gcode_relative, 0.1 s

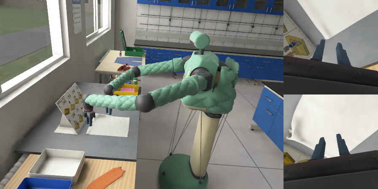R 793 177 118, 0 0 -100, -78 62 0, 30. L 917 330 95, 0 0 -100, -71 71 0, 30. Base. Camera 544 1641 978, -1 -91 -42, -100 -2 8

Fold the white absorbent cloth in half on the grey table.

T1 G91 G1 X-22.1 Y18.3 Z0.1 A0.3 B0.0 C-5.6 S30.2
T2 G91 G1 X-1.5 Y0.9 Z3.0 A0.0 B0.1 C-7.2 S30.5
